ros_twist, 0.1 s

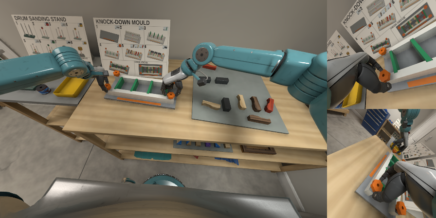R 525 -3 900, 0 -1 -100, 8 100 -1, 24, tips 13 19 124, 15 72 125, 6 44 66. L 554 325 899, -1 0 -100, -97 -25 1, 25, tips 16 -19 124, 15 -73 126, 6 -45 62. Base. Camera 164 5 1290, 57 4 -82, 7 -100 0

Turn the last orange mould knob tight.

right_twist: {linear: {x: 0.002, y: 0.003, z: -0.004}, angular: {x: 0.03, y: 0.01, z: 1.91}}
right_gripper: {position: 0.024}
right_thumb: {thumb_x: 0.012, thumb_y: 0.008, thumb_z: -0.005}
right_index: {index_x: -0.008, index_y: 0.011, index_z: 0.000}
right_middle: {middle_x: 0.000, middle_y: -0.005, middle_z: 0.024}
left_twist: {linear: {x: 0.000, y: 0.004, z: 0.003}, angular: {x: 0.03, y: 0.01, z: 1.90}}
left_gripper: {position: 0.025}
left_thumb: {thumb_x: 0.000, thumb_y: 0.000, thumb_z: 0.000}
left_index: {index_x: 0.000, index_y: -0.003, index_z: -0.009}
left_middle: {middle_x: 0.000, middle_y: 0.000, middle_z: 0.000}
cmd_vel: {linear: {x: 0.000, y: 0.000}, angular: {z: 0.00}}
